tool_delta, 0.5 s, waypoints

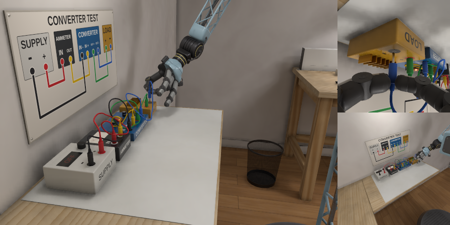R -74 322 1111, -63 59 -51, 62 0 -78, 5, tips 0 -17 158, 30 94 177, 0 12 161, -30 93 176. Camera 408, 0 35 94, 100 0 0

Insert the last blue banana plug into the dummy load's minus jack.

R505501504500500500495t500506496i500500500m500490494r500500501
